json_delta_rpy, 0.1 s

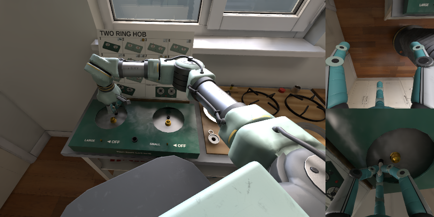R 584 -14 68, 20 3 -98, -10 99 1, 6, tips 0 -10 146, 10 6 147, -10 6 146. L 419 371 285, 0 0 -100, 0 -100 0, 142, tips 0 82 147, 71 -41 147, -71 -41 147. Base. Head -25 49. Camera 97 -32 557, 59 -28 -75, -43 -90 0

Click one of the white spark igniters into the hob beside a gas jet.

{"right": {"position": {"x": 0.4, "y": 0.0, "z": -2.7}, "grip": 0.00}}
